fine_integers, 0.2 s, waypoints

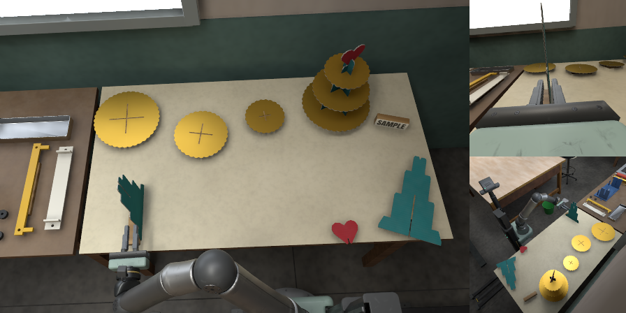R 528 -305 117, 2 -100 0, -100 -2 2, 16. Base. Camera 183 52 1314, 1 -44 -90, -100 4 -3
52844,-30469,11654,12371,-11853,12040,1619,0,0,0

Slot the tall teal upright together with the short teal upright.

52866,-29979,11551,12374,-11876,12022,1619,6,2,0
